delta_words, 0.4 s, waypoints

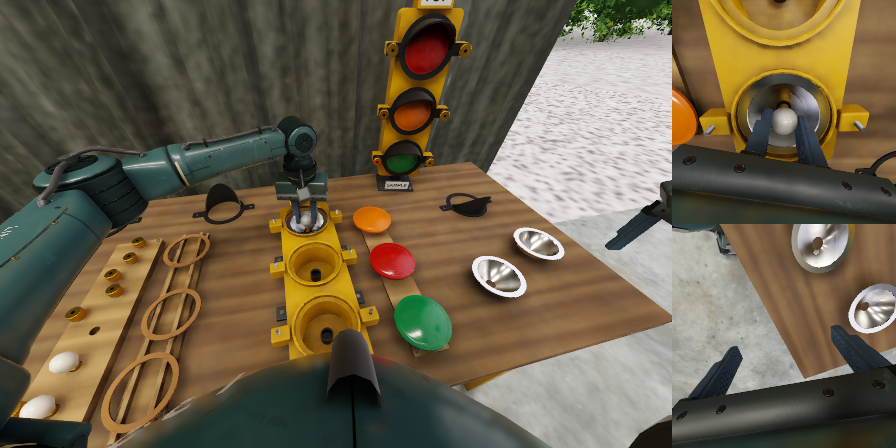R 463 281 186, 0 100 0, 0 0 100, 110. L -75 386 421, 0 100 -1, -100 0 4, 28. Base. Head 3 44. Camera 1306, 0 69 72, 100 0 0

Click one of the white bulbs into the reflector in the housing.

R right 0 L down 20 close 10 B500500500 E500500
